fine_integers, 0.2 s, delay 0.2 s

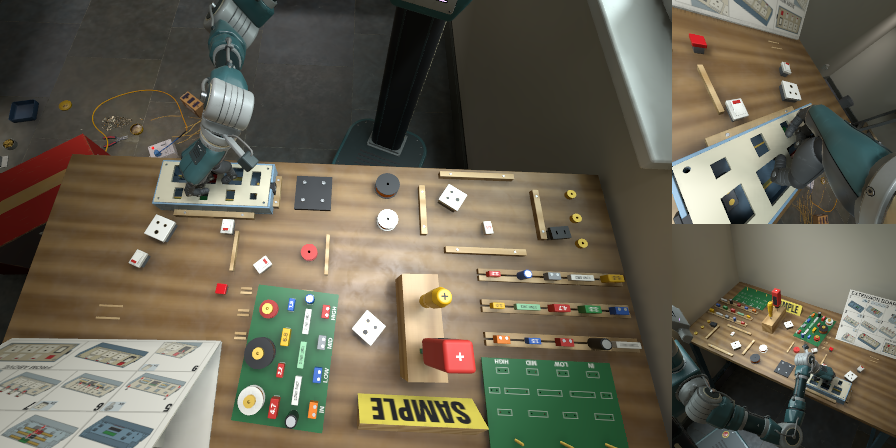R 600 -262 34, -1 -1 -100, 81 -59 0, 19, tips 16 23 107, 17 69 108, 7 45 63, -10 43 56, -22 42 51. Base. Camera 776 104 667, -30 -12 -95, -39 92 1
60043,-26234,3397,27887,14265,-229,1860,1632,2320,10711,1696,6880,10800,652,4480,6298,-1008,4325,5622,-2215,4186,5126,0,0,0

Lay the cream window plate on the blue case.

59900,-26307,3129,27837,14246,78,1602,1533,2326,10687,1694,6791,10804,649,4483,6350,-1016,4343,5592,-2181,4188,5129,10,-16,0
